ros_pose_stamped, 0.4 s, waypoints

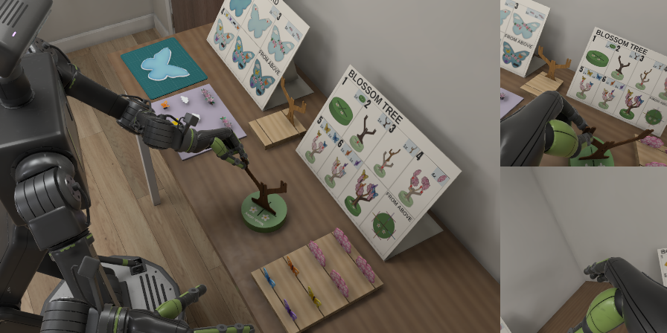R 278 -574 408, 90 24 -36, 35 -89 29, 96, tips 15 -12 123, 21 106 124, 4 106 125, -13 107 122, -28 104 102. L 467 -101 162, 51 -62 -59, -75 -66 5, 0, tips 15 -41 124, 16 -53 125, 6 -45 63, -10 -43 56, -22 -42 51. Base. Camera 207 -916 1144, 21 62 -76, 94 -33 0
right_pose: {position: {x: 0.2783, y: -0.5742, z: 0.4078}, orientation: {x: 0.789, y: 0.233, z: 0.568, w: 0.014}}
right_gripper: {position: 0.0960}
right_thumb: {thumb_x: 0.0150, thumb_y: -0.0121, thumb_z: 0.1231}
right_index: {index_x: 0.0211, index_y: 0.1057, index_z: 0.1242}
right_middle: {middle_x: 0.0040, middle_y: 0.1063, middle_z: 0.1253}
right_ring: {ring_x: -0.0125, ring_y: 0.1067, ring_z: 0.1216}
right_little: {little_x: -0.0282, little_y: 0.1044, little_z: 0.1022}
left_pose: {position: {x: 0.4674, y: -0.1009, z: 0.1620}, orientation: {x: 0.819, y: -0.354, z: 0.402, w: 0.206}}
left_gripper: {position: 0.0000}
left_thumb: {thumb_x: 0.0147, thumb_y: -0.0405, thumb_z: 0.1239}
left_index: {index_x: 0.0164, index_y: -0.0527, index_z: 0.1253}
left_middle: {middle_x: 0.0064, middle_y: -0.0448, middle_z: 0.0629}
left_ring: {ring_x: -0.0100, ring_y: -0.0426, ring_z: 0.0560}
left_little: {little_x: -0.0220, little_y: -0.0420, little_z: 0.0511}
base: {forward: 0.0000, left: 0.0000, turn_left: 0.000}

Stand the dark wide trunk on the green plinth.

right_pose: {position: {x: 0.2784, y: -0.5743, z: 0.4077}, orientation: {x: 0.789, y: 0.233, z: 0.568, w: 0.014}}
right_thumb: {thumb_x: 0.0149, thumb_y: -0.0120, thumb_z: 0.1231}
left_pose: {position: {x: 0.4681, y: -0.1010, z: 0.1589}, orientation: {x: 0.818, y: -0.355, z: 0.404, w: 0.204}}
left_thumb: {thumb_x: 0.0158, thumb_y: -0.0497, thumb_z: 0.1209}
left_index: {index_x: 0.0176, index_y: -0.0443, index_z: 0.1219}
left_middle: {middle_x: 0.0064, middle_y: -0.0442, middle_z: 0.0630}
left_ring: {ring_x: -0.0101, ring_y: -0.0428, ring_z: 0.0557}
left_little: {little_x: -0.0216, little_y: -0.0421, little_z: 0.0512}
